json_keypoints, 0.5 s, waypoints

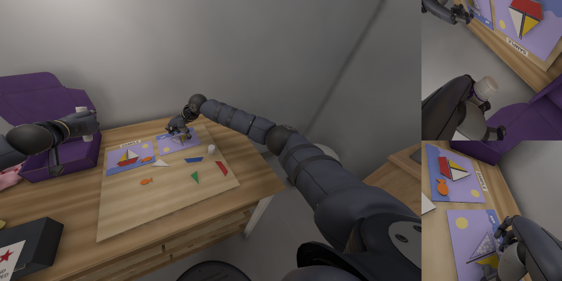R 670 -52 33, 1 -1 -100, 66 76 0, 33, tips 15 14 109, 15 80 110, 6 44 73, -10 40 63, -22 40 57. L 697 276 176, 86 40 -32, -32 91 28, 9, tips 15 -12 124, 19 -37 68, 5 -35 67, -9 -32 62, -28 -85 109. Base. Camera 128 -26 534, 67 -22 -71, -32 -95 0
{"right": {"points": [669.1, -50.7, 153.4, 652.6, -71.8, 33.5, 687.2, -32.0, 33.3], "thumb": [15.0, 13.8, 109.3], "index": [15.4, 79.5, 110.0], "middle": [6.2, 43.5, 72.9], "ring": [-9.5, 40.5, 63.1], "little": [-21.7, 40.2, 57.3]}, "left": {"points": [594.1, 227.8, 214.0, 692.8, 288.9, 180.2, 702.0, 262.6, 172.1], "thumb": [15.3, -11.8, 124.2], "index": [19.4, -36.7, 68.5], "middle": [5.3, -35.2, 67.4], "ring": [-9.3, -32.3, 62.2], "little": [-27.6, -84.6, 109.3]}, "base": [0.0, 0.0, 0.000]}

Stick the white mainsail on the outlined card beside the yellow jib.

{"right": {"points": [607.8, 14.5, 162.7, 581.1, 10.4, 42.8, 634.3, 17.0, 42.7], "thumb": [15.2, 13.8, 109.0], "index": [15.3, 80.2, 110.1], "middle": [6.2, 43.6, 74.0], "ring": [-9.5, 40.4, 65.8], "little": [-20.8, 39.2, 59.2]}, "left": {"points": [593.8, 228.0, 214.2, 692.0, 290.5, 180.8, 702.2, 261.4, 171.7], "thumb": [15.3, -12.1, 124.2], "index": [19.8, -39.7, 64.4], "middle": [5.4, -38.8, 62.5], "ring": [-9.3, -35.8, 57.5], "little": [-27.6, -85.4, 109.3]}}
